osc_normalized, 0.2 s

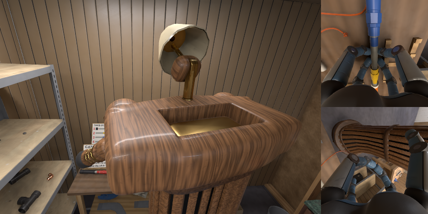R 270 -187 309, -63 18 -75, -33 82 47, 0, tips 0 -8 163, 115 0 177, 0 8 163, -116 0 177. L 586 139 25, 0 0 -100, -90 -43 0, 29, tips 0 24 179, 24 -1 178, 1 -24 178, -25 0 178. Base. Camera -453 298 1127, 86 -33 -39, -33 -94 5

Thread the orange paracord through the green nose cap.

[0.004, 0.028, -0.246, 0.000, 0.000, 0.000, 1.00, 0.000, 0.000, 0.000, 0.000, 0.000, 0.000, 0.000, 0.000, 0.000, 0.000, 0.000, 0.000, 0.000, 0.000, 0.000, 0.000, 0.000, 0.000, 0.86, 0.000, 0.000, 0.000, 0.000, 0.000, 0.000, 0.000, 0.000, 0.000, 0.000, 0.000, 0.000, 0.000, 0.000, 0.000]
